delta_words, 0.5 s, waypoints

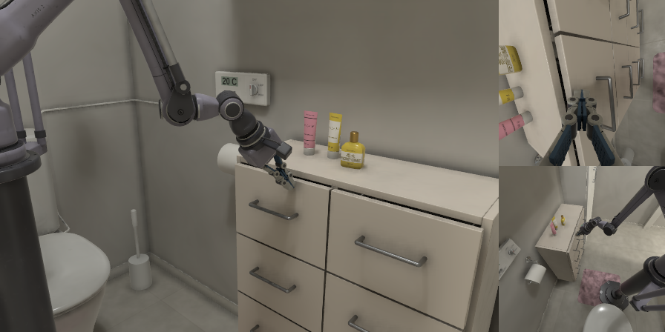R 84 299 825, 52 79 32, -65 61 -45, 0. Camera 475, 0 30 95, 100 1 0

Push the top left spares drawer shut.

R left 28 up 35 near 27 tipaway 0 open 60
